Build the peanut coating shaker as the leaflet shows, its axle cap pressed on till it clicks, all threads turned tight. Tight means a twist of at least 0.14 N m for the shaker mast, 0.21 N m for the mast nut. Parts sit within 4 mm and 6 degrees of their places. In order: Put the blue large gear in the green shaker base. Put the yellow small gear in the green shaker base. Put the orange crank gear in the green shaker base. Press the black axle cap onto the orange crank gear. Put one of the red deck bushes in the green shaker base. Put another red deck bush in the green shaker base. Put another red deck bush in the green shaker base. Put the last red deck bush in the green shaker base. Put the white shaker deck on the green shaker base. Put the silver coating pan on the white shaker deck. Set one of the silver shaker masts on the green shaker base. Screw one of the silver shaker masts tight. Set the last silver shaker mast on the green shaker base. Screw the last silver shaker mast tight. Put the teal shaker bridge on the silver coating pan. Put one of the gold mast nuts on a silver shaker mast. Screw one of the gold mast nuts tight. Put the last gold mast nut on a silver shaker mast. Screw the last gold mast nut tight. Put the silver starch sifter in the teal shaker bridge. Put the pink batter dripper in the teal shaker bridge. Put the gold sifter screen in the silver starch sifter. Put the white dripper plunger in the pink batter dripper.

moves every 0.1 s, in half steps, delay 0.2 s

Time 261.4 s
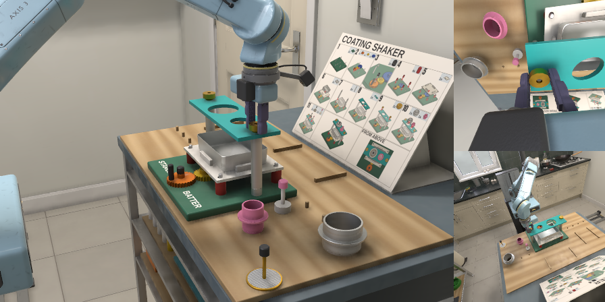C522 R511587480499600500459500591029e436509495

R486490511501602499500
R490490510501566499500
R496490510
hold
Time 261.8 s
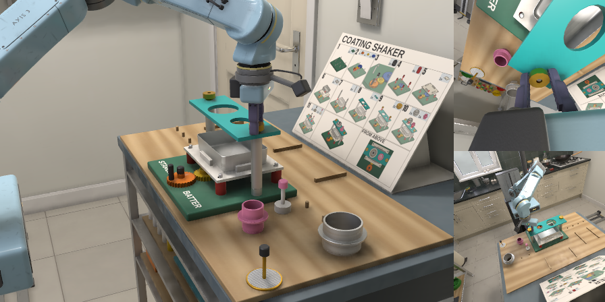C522 R509588480500600500534500594029e434517505

hold
R496490510501518499500
R494490511501534499500
R494490511501522499500
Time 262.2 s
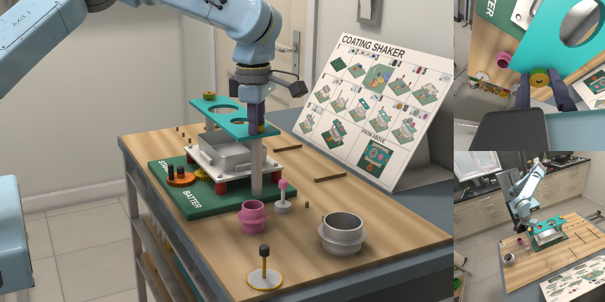C522 R509588480500600500540500592029e433518506

R496490510503506500500
hold
hold
R496490510503516500500e496518516
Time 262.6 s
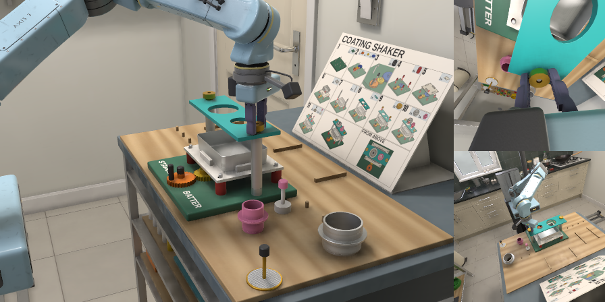C522 R508588480500600499554500584029e433520508

R493490513503532500500e497542531
R496490513501524499500e495530524
R497490511e496506507
Re497496500
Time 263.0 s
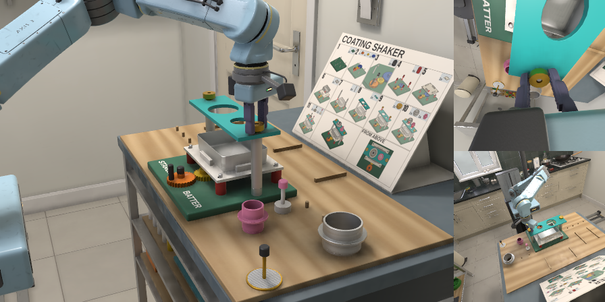C522 R508587480500600499566501575029e433525511

R498490510503498500500
hold
R498490510503498500510
hold
R498492510
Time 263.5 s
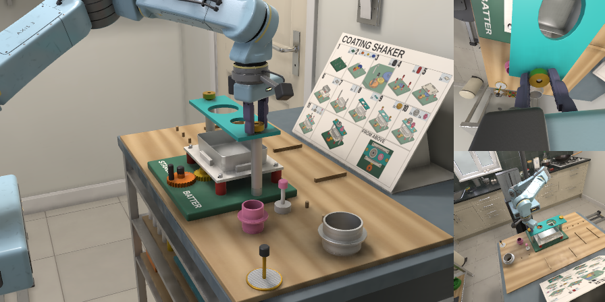C522 R508587480500600499567501574028e433527513

hold
R503500506503490500500
R507500499503452500500
R511500494501410501500
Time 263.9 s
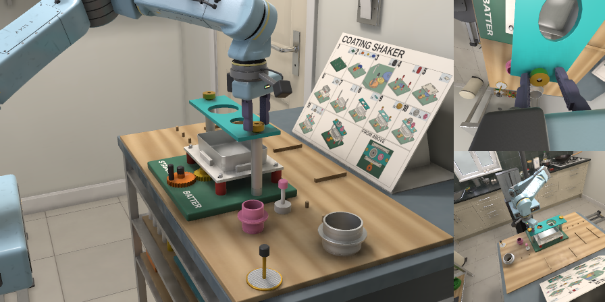C522 R507586481500600500567500574039e432526513

R517500495500388500500
R518500499500386500500
R518500502500386500500
R517502506500384503500
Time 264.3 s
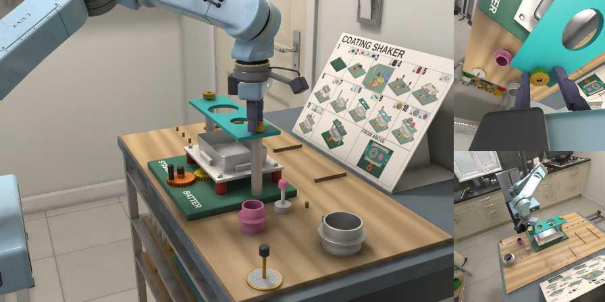C522 R509586480500600500520500598039e433519507

R515502510500384503500
R515502513500384503500
R511502514500386500500
R507500516500386500500
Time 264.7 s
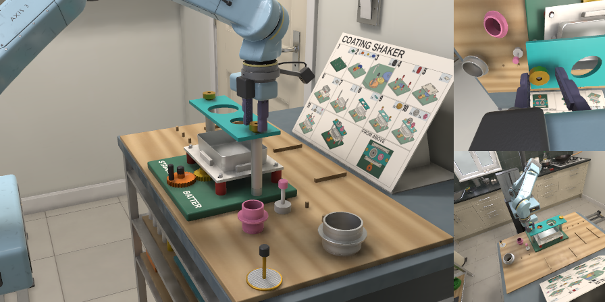C522 R512586480500600500441500581039e436511497

R501500516500390503500
R497500514500398503500
R499500507500436500500
R499500501500478500500
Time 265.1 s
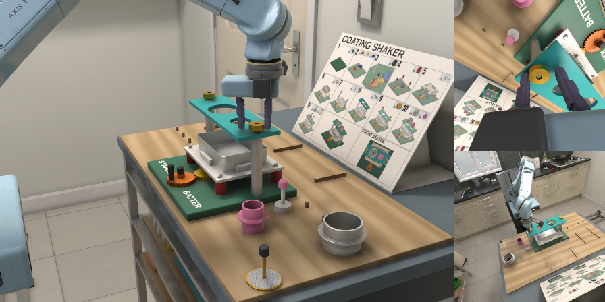C522 R514586484500600501400500510039e438506488

R499500501500496500500
hold
R500500500
R500500500500502500461
